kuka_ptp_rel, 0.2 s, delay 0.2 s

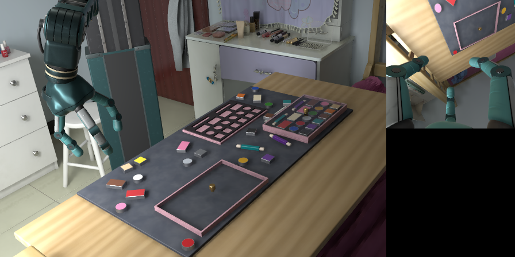R joints 10 71 17 -19 -92 -83, 664 -91 292, 9 35 -93, 29 89 36, 91, tips 0 -59 153, 44 26 153, -45 26 153. Torso joints 820. Base. Camera 1492 -46 730, -87 16 -47, 23 97 -10

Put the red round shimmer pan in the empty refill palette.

PTP_REL {A1 -3.98, A2 -2.60, A3 6.40, A4 -0.29, A5 4.95, A6 -14.64}
GRIP(57.6)
SET_thumb({thumb_x 0.0, thumb_y 6.6, thumb_z -2.0})
SET_index({index_x -7.0, index_y -4.0, index_z -8.6})
SET_middle({middle_x 7.0, middle_y -4.0, middle_z -8.6})
